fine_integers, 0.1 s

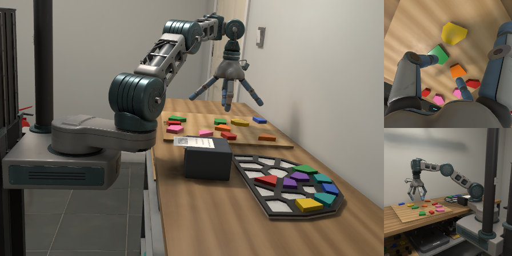R 539 268 94, 0 -1 -100, -11 -99 1, 65, tips 0 -42 157, 124 0 138, 0 42 158, -124 0 138. Base. Camera 187 -1038 359, 17 95 -26, 98 -15 9
53949,26824,9394,31273,-1800,-35,6477,0,-4202,15749,12374,0,13836,0,4175,15790,-12384,0,13832,0,0,0

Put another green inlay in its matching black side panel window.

53599,29515,6953,31307,-2188,42,6480,0,-4206,15745,12437,0,13769,0,4221,15798,-12338,0,13885,6,0,-2
